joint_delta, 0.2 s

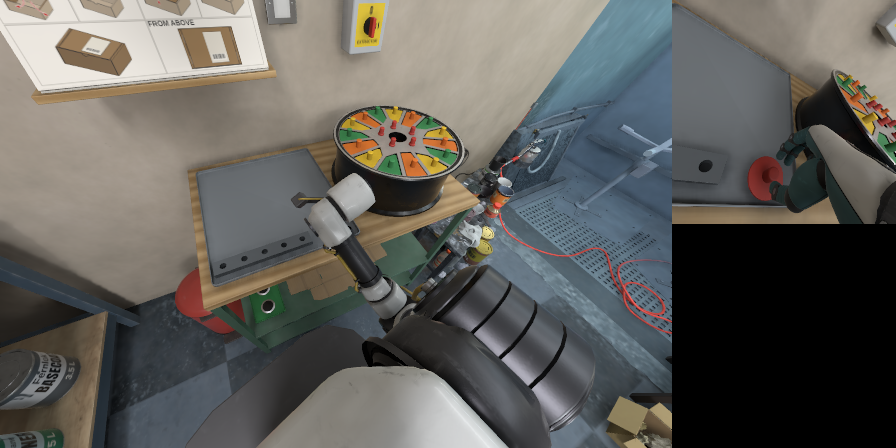R joints 6 16 136 -6 -107 36, 388 -326 870, 0 0 -100, 82 -57 0, 30, tips 15 24 124, 24 70 125, 7 69 125, -10 40 66, -21 39 59. Torso joints 281. Base. Head -40 49. Camera 92 -53 1371, 44 -42 -79, -63 -77 5

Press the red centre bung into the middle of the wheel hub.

R474487483486542501491t500504501i500494500m500495500l499500500 B500500500 E500500
